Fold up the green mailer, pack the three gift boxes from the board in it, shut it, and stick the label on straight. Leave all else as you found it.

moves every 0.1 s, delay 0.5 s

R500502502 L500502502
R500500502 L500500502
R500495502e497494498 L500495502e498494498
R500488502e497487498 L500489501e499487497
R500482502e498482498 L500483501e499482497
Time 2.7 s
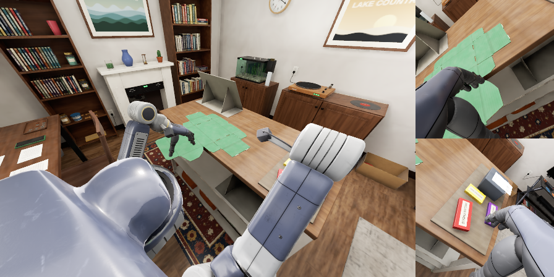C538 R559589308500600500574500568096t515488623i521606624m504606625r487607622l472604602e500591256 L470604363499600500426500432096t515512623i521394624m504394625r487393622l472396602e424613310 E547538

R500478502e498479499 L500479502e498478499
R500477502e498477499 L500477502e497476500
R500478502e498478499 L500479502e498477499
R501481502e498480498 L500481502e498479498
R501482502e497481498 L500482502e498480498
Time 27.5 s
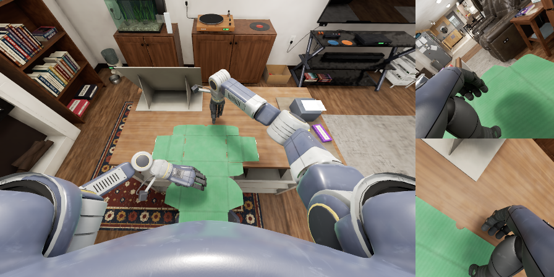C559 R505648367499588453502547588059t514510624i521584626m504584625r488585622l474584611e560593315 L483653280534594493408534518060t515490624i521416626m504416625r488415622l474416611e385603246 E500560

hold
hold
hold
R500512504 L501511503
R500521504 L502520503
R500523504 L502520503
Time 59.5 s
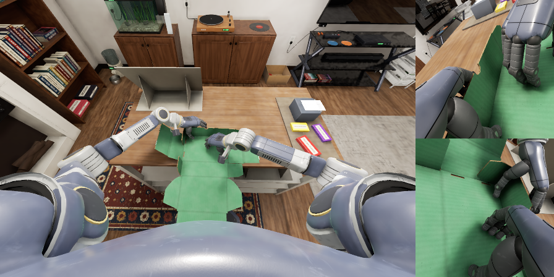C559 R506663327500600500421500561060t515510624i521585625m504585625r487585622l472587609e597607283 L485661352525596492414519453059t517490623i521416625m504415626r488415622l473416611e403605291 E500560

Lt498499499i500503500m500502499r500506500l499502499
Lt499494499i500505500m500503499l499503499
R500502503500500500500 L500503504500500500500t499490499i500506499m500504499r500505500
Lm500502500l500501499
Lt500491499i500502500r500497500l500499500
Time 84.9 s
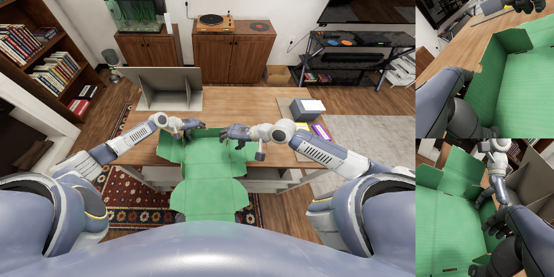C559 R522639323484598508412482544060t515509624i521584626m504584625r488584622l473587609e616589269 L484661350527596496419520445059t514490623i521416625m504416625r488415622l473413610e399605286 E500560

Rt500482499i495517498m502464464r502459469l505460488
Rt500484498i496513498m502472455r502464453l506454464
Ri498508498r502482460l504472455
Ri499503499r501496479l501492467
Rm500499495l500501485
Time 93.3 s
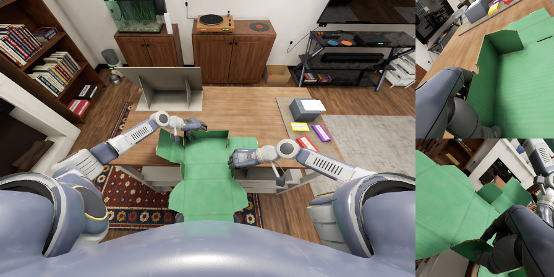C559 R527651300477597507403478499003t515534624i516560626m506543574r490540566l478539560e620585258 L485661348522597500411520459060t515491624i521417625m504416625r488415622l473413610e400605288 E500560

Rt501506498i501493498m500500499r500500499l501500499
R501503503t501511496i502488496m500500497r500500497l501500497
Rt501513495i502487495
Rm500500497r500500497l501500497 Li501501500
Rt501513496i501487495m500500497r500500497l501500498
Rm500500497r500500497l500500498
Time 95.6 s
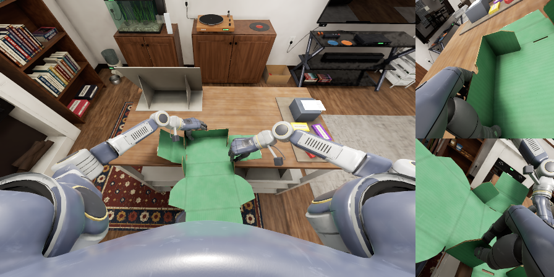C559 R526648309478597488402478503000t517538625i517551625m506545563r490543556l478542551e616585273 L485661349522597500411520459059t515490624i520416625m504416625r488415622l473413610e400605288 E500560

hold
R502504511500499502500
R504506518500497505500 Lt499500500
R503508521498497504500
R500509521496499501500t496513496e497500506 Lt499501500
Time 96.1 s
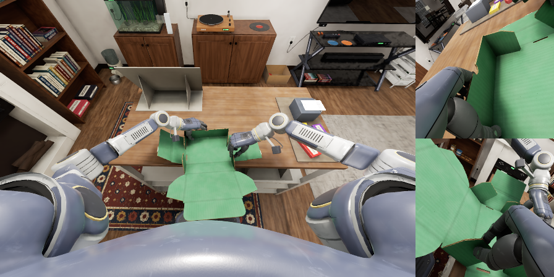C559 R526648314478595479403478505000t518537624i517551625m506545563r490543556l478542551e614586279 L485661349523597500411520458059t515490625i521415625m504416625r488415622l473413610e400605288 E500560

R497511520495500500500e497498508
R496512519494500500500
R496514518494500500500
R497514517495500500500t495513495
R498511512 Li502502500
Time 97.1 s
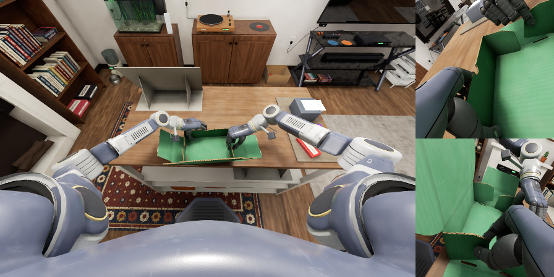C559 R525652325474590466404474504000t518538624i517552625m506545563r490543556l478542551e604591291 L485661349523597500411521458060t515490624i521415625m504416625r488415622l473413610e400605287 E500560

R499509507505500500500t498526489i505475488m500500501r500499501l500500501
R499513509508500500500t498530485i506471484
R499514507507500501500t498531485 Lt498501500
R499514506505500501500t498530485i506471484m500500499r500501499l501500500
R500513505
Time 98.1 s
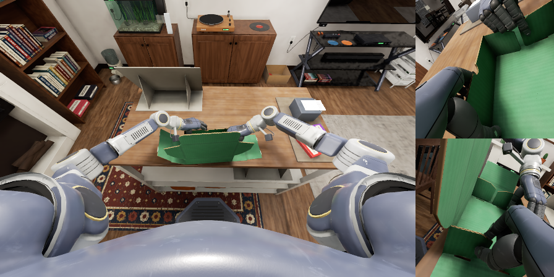C559 R524656328474593474404473502000t517539624i517551625m506545563r490543557l478542551e603593290 L485661349522597500411520458059t515490624i521416625m504416625r488415622l473413610e400605287 E500560

L501507499500499499500t498506501i502498501m500496500r500496500l500497499e489500486
L500498500500496498500t498516500i502488500m500488500r500488500l499490496e485495487
L500486501499496497500t500518499i502486500r500488500l499490496
L500475502499496497500t501512499i502487499
L498469501497498498500t502501500i500495499
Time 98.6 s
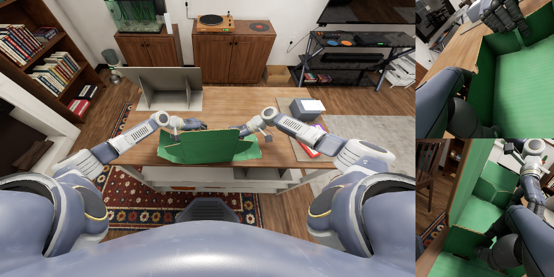C559 R524656329474593476404473501000t517540624i517551625m506545562r490543556l479542551e604593291 L485661349523597500412521458060t515490624i521415625m504416625r488415622l473413610e400605288 E500560

L495465499496500498500t501497501i498501500m500499500
L491461497496502497500i498503500e478479492
L489461495496504497500
L492476498497503499500
L497494502i500501500
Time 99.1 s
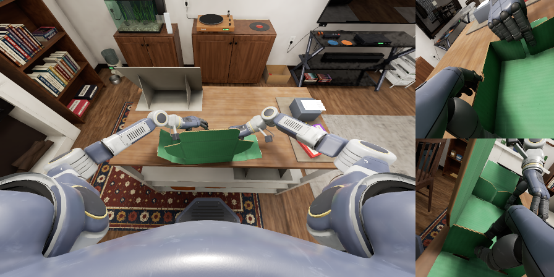C559 R524656329474594477404473501000t517540624i517551625m506545562r490543556l479542551e604593290 L485654348525597499415522452089t514506624i523401625m504404625r487403622l472403606e397602287 E500560

hold
L500503504
hold
hold
L500503505
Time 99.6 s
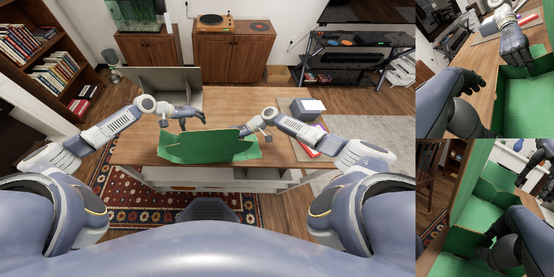C559 R524656329474594477404473501000t517539624i517551625m506545562r490543556l479542551e604593290 L481634344529596493415522453085t515504625i521403625m504403625r487403622l472403606e390594287 E500560

hold
hold
hold
Li499499500m500501500
Lt500502500i498497500m500514498r500507500l500501501
Lt500505499i496494499m501540482r500531493l502518505
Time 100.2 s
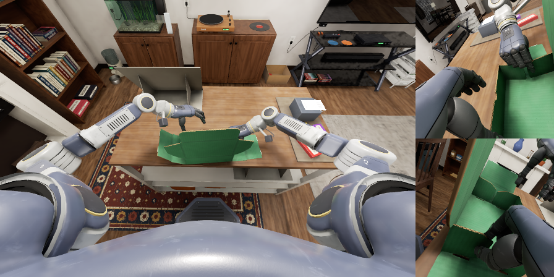C559 R524656329474594476404473501000t517539624i517551625m506545562r490543556l479542551e604593290 L481634344529595492414522453085t515504625i521403625m504403625r487403622l472403606e390593287 E500560

Lt500507499i495493499m501546463r501551471l506548495
Lt501507499i496494499m502534454r503546450l508557469
Lm501514468r501524457l505536451
Lr501504477l501511463
Lt500501500m500501496r501500495l499498482
Lr500500498l500498496
Lr500500498l500499497
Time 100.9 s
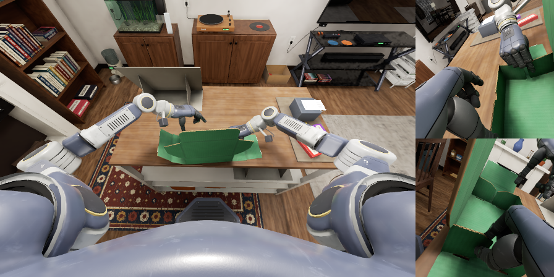C559 R524656329474594476404473501000t517539624i517551625m506545562r490543556l479542551e604593290 L481634344529595492414522453072t514510624i517396624m505449598r489447604l476439607e391593287 E500560

Lr500500498
L494501502499501500500t500492501i500508501r500500497
L485499499499503500500t500488501i500512501
L478498497500504499500t500487501i500511500
L476498496500504499500t500487500i500506499
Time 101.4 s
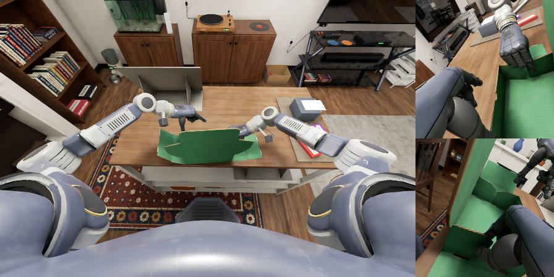C559 R524656329473594476404473501000t517539624i517551625m506545562r490543556l479542551e604593290 L481634344529595492414522453071t515513623i515396624m506456575r490460570l478461561e391593287 E500560

L477498496500504500500t500487500i500509499e484495475
L477498495499504500500t500487500i500512500
L477499495499504500500t500488500i500512500
L477499496500504500500t500490500i500512500
L477498496499504500500t500491500i500512500
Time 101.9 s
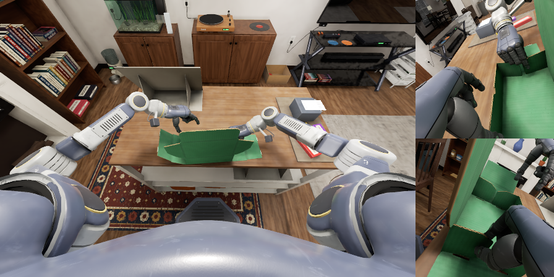C559 R524656329473594477404473501000t517539624i517551625m506545562r490543556l479542551e604593290 L474632342529595491413523457052t515500624i515409626m506457575r490460566l478461559e388594284 E500560

L477498496499504500500t500492500i500512500e488494477
L477498496500505500500t500491500i500505500e488493477
L476498496500505500500t500497500i500505500
L477498496499504499500t500496500
L477498496499504499500t500499499i500503499l501500500
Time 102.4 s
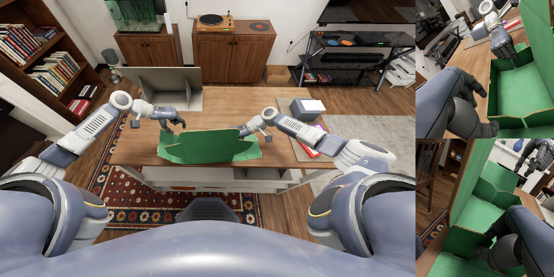C559 R524656329474594477404473501000t517539624i517551625m506545562r490543556l479542551e604593290 L462630338529595489410523463025t515481624i515426626m506457574r490460566l478461559e384593276 E500560

L478499496500504500500t501492498i501508498m500500498r500500498l501500499
L480500497500503499500t500499500i500502500m501500500r500500499l501500500
L483503498500503497500t500495499i500505499m500500499r500500499e494499478
L486506499500503495500t500492498i501507497m500500497r500500497l500500498
L488507500500503495500t499501501i499496501m500500501r500500501l500500501
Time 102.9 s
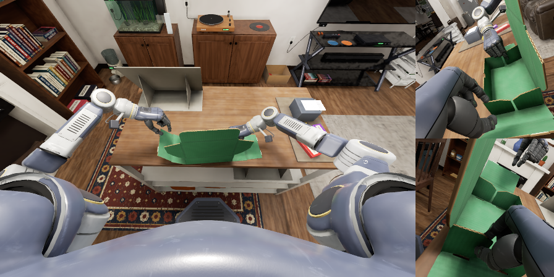C559 R524656329474594477404473501000t517539624i517551625m506545562r490543556l479542551e604593290 L449628333529595486407524471012t515473624i516436626m506457574r490460566l478461559e381592271 E500560

L488507500500502495500i499493502
L488508500500502495500
L488507500500502495500
L487507500500502495500
L487507500501502495500
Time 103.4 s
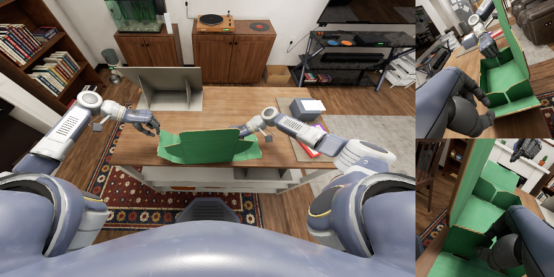C559 R524656329474594477404473501000t517539624i517551625m506545562r490543556l479542551e604593290 L440628330533593486407529477000t516464622i517444623m506457572r490460564l479461558e380592266 E500560

L488507500501503495500
L488508500500503495500e498501484
L490507501500502496500
hold
hold
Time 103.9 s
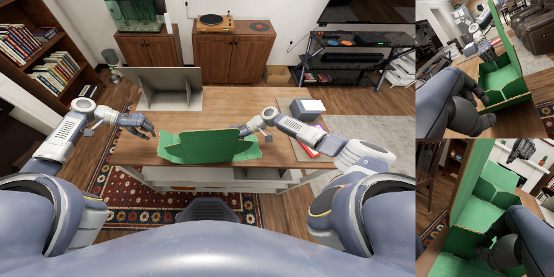C559 R524656329474594477404473501000t517539624i517551625m506545562r490543556l479542551e604593290 L433631328542590485410539481008t515470625i515436626m507457575r490460566l479461560e381595264 E500560

hold
L508526503501499495500
L517548502502498490500
L520548501502498490500e518529481
L519535501502498492500e513521481
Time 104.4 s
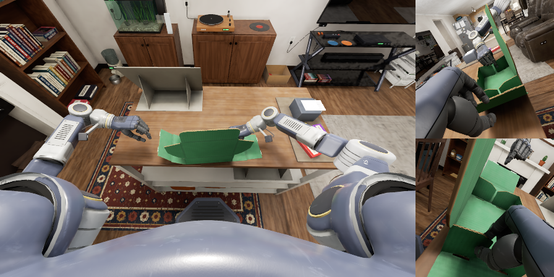C559 R524656329474594477404473501000t517539624i517551625m506545562r490543556l479542551e604593290 L429632327547587485412545484008t515470625i515436626m507457575r490460566l479461560e382596264 E500560

L520516501502499495500e508514479
L523499501501499497500e504509477
L527489501
L531486502499500501500
L531489502
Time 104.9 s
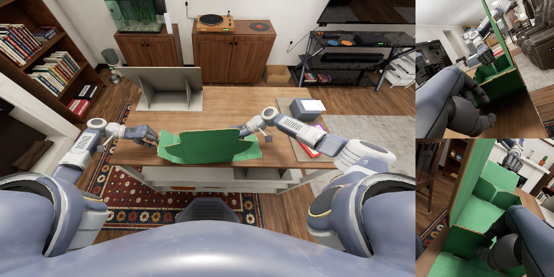C559 R524656329474594477404473501000t517539624i517551625m506545562r490543556l479542551e604593290 L437648326558581489419556483008t515470625i515436626m507457575r490460566l479461560e389606263 E500560

L529493503500501502500e501503485
L527497504e500502488
L524499504500500501500
L521502504499500502500
L519504505499501504500
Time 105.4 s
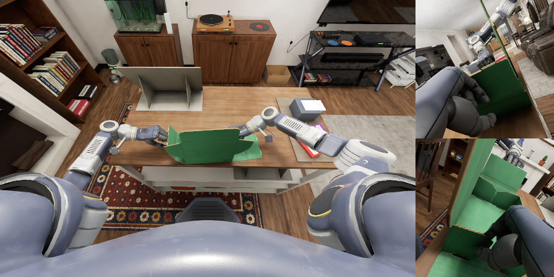C559 R524656329474594477404473501000t517539624i517551625m506545562r490543556l479542551e604593290 L452645326560579490421559483008t515470625i515436626m507457575r490460566l479461560e392610260 E500560

L514505505499501506500i499498500
L510506504499502509500i499495501
L508508504499502512500i498493502
L508510504499502513500i498491502e489488501
L506511504499502512500i498490502e489487502
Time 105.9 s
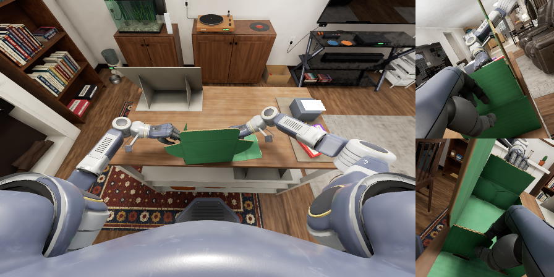C559 R524656329474594477404473501000t517539624i517551625m506545562r490543556l479542551e604593290 L465642326557581490418555484007t515470625i516439625m507457575r490460566l479461560e394611262 E500560

L505513504499502511500i498489502
L503514504499502512500
L502516504499502513500
L502518504498502514500i499497501
L502518503498503515500
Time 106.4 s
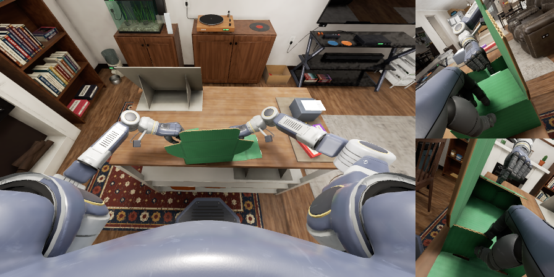C559 R524656329474594477404473501000t517539624i517551625m506545562r490543556l479542551e604593290 L469644327541590487409539486007t515470625i516440624m507457575r490460566l479461560e392607269 E500560

L501516503499503515500i500502501
L501514503499502514500i500504500
L500510503499501509500t501499499i501506499e494488504
Li501507499
Lt501498499i501507499
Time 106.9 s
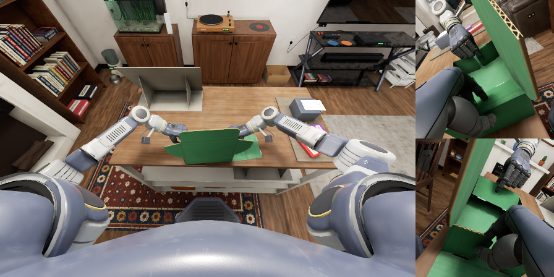C559 R524656329473594477404473501000t517539624i517551625m506545562r490543556l479542551e604593290 L470649327519597484402518489013t515471625i514430626m507457575r490460566l479461560e390602278 E500560

hold
L497505503t500494499i501509498m500500499r500500499l500500499
Lt501493498i502510497m500500497r500500497l500500497
Ll501500497
Li501508498m500500497r500500497
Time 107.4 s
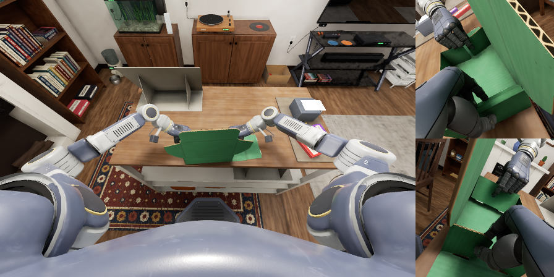C559 R524656329473594477404473501000t518539624i517551625m506545562r490543556l479542551e604593290 L471652327504598483400503492012t515472624i514432626m507457574r490460566l479461560e391596285 E500560

Lt501491498i501509498m500500497r500500497l501499498
Lt501489497i501511497m500500497l500500498
Li502512497m500500497r500500497l500500498
Lt501491498i502510497m500500497r500500497l500500498
Lt501493499i501507498m500500497l500499498
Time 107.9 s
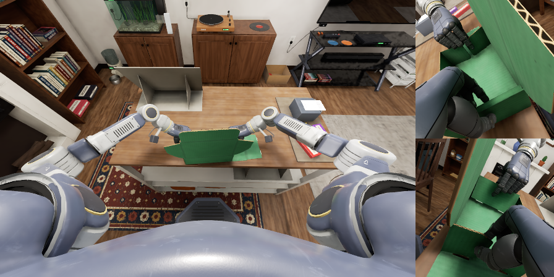C559 R524656329473594477404473501000t518539624i517551625m506545562r490543556l479542551e604593290 L471653327504598483400502492010t515470624i515435625m507456572r490460564l479461557e391597285 E500560

Lt500496499i500505498m500500497r500499497l500499498
Lt500498500i500503499m500500497
Lt500499500i500502500m500500499r500499499l500499499
Lt501500500i500501500m500500501r500499501l500500501
Lm500500503r500499502
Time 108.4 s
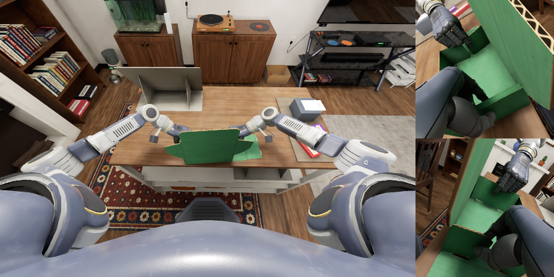C559 R524656329473594477404473501000t518539624i517551625m506545562r490543556l479542551e604593290 L470653327503598483400502492005t515467623i516439625m507456567r490460559l479460554e391596285 E500560

Lt501500500m500500503r500500503l501501502
Li500501499m499500503l501501502
Lt500498500i500502500m499501503r500501503l501501503
L498503503t501490497i502510497l500500502
L496502503500500499500t502479493i503521493m500500501r499500500l500499500
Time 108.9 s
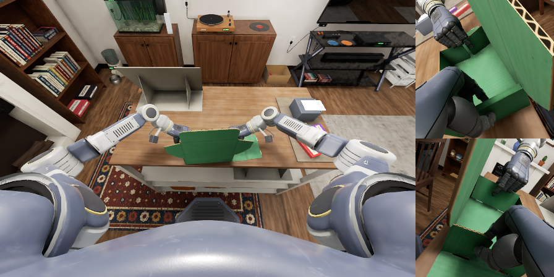C559 R524656329473594477404473501000t518539624i517551625m506545562r490543556l479542551e604593290 L470653327504598483400502492008t515469624i515437625m507456565r490459558l478459553e391596285 E500560

L495501503500500498500t503472488i505529487m500499498r500500497l500499498
L495500503499500498500i505525489m500500497
Lt503475489m500500497r500499497l500499498
Li504521490m500500497r500499497l500499498
Ll500499498
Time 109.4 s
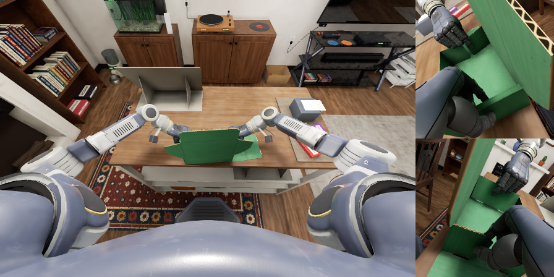C559 R524656329473594477404473501000t518539624i517551625m506545562r490543556l479542551e604593290 L470653327504598483400502492005t516467623i516437625m506457569r490459562l479460556e391596285 E500560

L498502503r500499498l500499498
Rt501528487i505472485 L498502503500500499500t503479491i504521491m500500499
R501513502498501499500t500523490i504477488 L498503503500499497500t503484494i503516493
R501511502499501499500t500519493i504480491 L498505503500498494500t502488496i502513495
R502510502499500500500t500517494i503482492 L498506503501499493500t502490497i502511496
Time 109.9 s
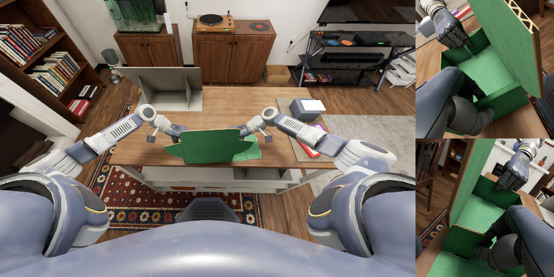C559 R524656329473594477404473501000t518539624i517551625m506545562r490543556l479542551e604593290 L469652326506598483400505492000t516462622i516444624m506455564r490458558l478459553e390597283 E500560

R502509502500500500500t499515494i502484493 L498506503501499492500t502492497i501509497
R502507502t499514495i503485494 L498508503500499493500t502493497i501508497
R502506502500500500500t499513495i500486494 L498509503500499495500
R503506502500500500500t498512496i494486494 L498511503500499497500t501494498i501507498
Rt499511496i497486494 L498513503i501506498
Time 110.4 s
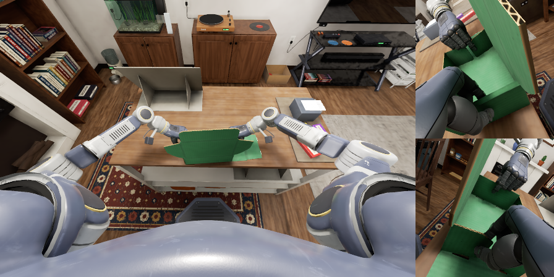C559 R524656328474594478404473501000t517539624i517552625m506545562r490543556l479542551e604593289 L469653326513598483401511490000t516462623i516443624m506455563r490457556l478458551e390599280 E500560

R500505502500500500500t500510497i499487495 L498515503t502494499
R500505503t502511496 L498517503t500495499i501507498
L498518503
L497519503i501506498
Ri502488495 L497521503
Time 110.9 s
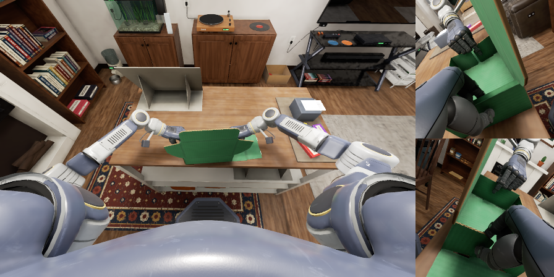C559 R525656329473594480404473501000t516540624i518552626m506545562r490543556l478542551e605593288 L469653327523596485403522489000t516463622i516443624m506455563r490457556l478458551e391604275 E500560

L497523503e497502489
Rt503511497
hold
hold
Rt502506498i501493498 L497519502t500490497i501508497
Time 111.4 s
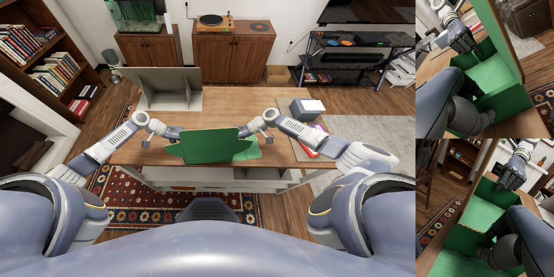C559 R525656329473594480404473501000t516539624i516552626m506545562r490543556l478542551e604593289 L469654327524596486403523489000t516464623i516444624m506454562r490457556l478458551e391604275 E500560

Rt500501500i500499500 L497516502t501482493i503516493m500501502l501501501
Rt500499500i500501500 L497514503t502477490i504520490l501501500
Rt500497500i500502500 L497511503t502476490i504521490m500501501
Rt500496499i500503499 L497508503497500501500i503521490
Rt500493500i499507499m500500502r500499501l500499501 L498506503
Rt500485500i499516499r500500503l500498504 L498506503
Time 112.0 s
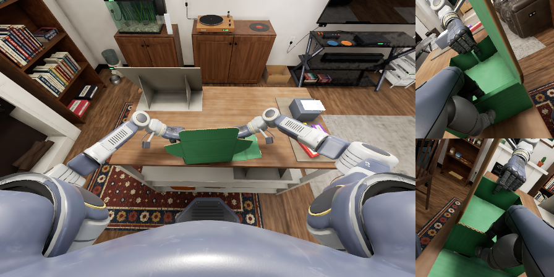C559 R525656329473594480404473501000t516540624i516553626m506545562r490543556l478542551e604593289 L469654327524596487403523489001t517465623i517445624m506454562r490457556l478458551e391604276 E500560

R500502502t500479500i499522500m500499507r500499504
R500490502t499478500i499522500m500497506r500497505l500498508
R500476502t500486500m500499508r500498505e517481491
R501470502t500493500i500507500r500499505e518477491
R501470502l500500501e516479491 L498506503
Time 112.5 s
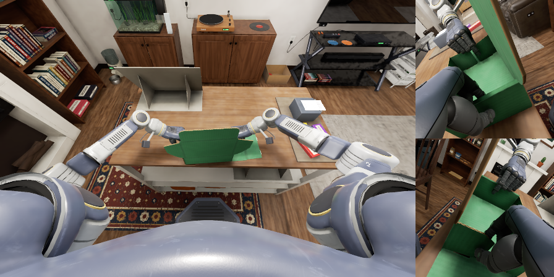C559 R525656328473594480404473500001t515535624i516557625m506545563r490543556l479542551e605593288 L469654326523596485403521489000t516463623i517445624m506454563r490457556l479459551e391604275 E500560

R500474502e514482490 L498506505499501500500
R500481502m500500501r500500501e512486490 L497506508499503500500
R500492503 L496506509498503500500
L496506509498503500500
R500502503 L497506509499504501500
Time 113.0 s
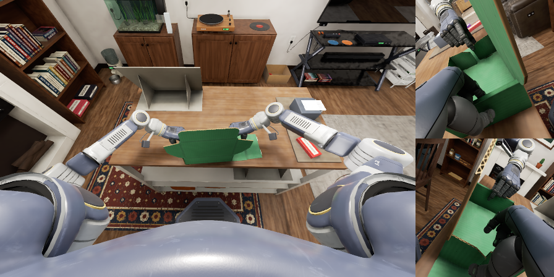C559 R525647328473594480404473501038t515510624i515583625m506543573r490540564l478539560e608588288 L469654326523596485403521489000t516463623i517445624m506454563r490457556l479459551e391603275 E500560

L497506509499503501500
L498507507
L498508505
L498509504
hold
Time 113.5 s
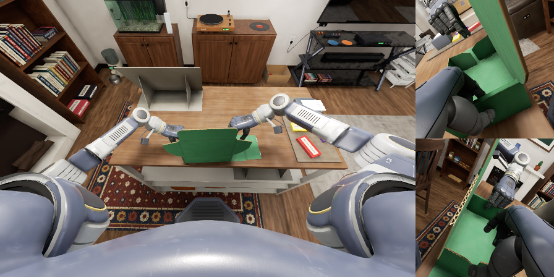C559 R525637328473594480404473501040t515509624i515584625m506544574r490540566l478539560e610583288 L468654328523596484403522494000t517463623i517445624m506454562r490457556l479459551e392603278 E500560

hold
hold
hold
R499502504
hold
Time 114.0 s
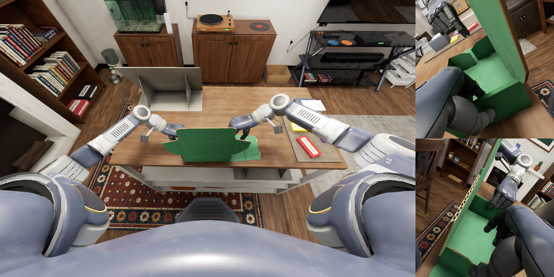C559 R525637328473594480404473501040t515509624i515584625m506544574r490540566l478539560e610583288 L467654330522596484402522497000t517463623i517445624m506454562r490457556l479459551e393602280 E500560

R499503504
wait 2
R519499509505505503500
R538497515510510507500e525503449
R545496517511512508500
R544499516510511508500
